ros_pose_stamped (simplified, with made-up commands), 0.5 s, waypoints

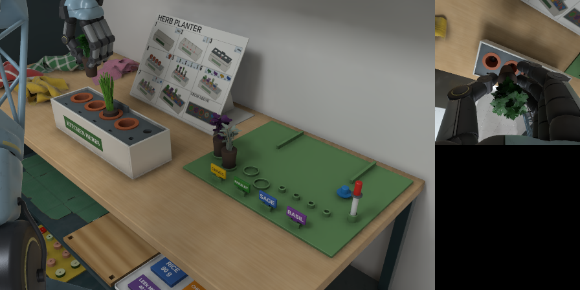R 843 344 230, -2 -6 -100, -13 -99 6, 37, tips 0 -32 176, 30 27 178, 0 28 178, -30 27 178. Base. Camera -190 -374 662, 81 27 -51, 31 -95 0
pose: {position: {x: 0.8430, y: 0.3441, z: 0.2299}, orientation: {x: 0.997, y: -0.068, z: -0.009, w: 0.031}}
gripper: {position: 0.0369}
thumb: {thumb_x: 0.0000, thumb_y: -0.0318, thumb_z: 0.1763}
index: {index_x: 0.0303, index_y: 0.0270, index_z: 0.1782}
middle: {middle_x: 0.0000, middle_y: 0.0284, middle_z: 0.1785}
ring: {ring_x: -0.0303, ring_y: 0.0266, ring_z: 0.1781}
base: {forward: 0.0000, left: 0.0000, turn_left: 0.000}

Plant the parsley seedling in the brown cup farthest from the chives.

pose: {position: {x: 0.8453, y: 0.3953, z: 0.1719}, orientation: {x: 0.999, y: -0.034, z: -0.014, w: 0.030}}
gripper: {position: 0.0218}
thumb: {thumb_x: 0.0000, thumb_y: -0.0292, thumb_z: 0.1754}
index: {index_x: 0.0303, index_y: 0.0259, index_z: 0.1779}
middle: {middle_x: 0.0000, middle_y: 0.0240, middle_z: 0.1775}
ring: {ring_x: -0.0303, ring_y: 0.0267, ring_z: 0.1781}
base: {forward: 0.0001, left: 0.0000, turn_left: 0.000}
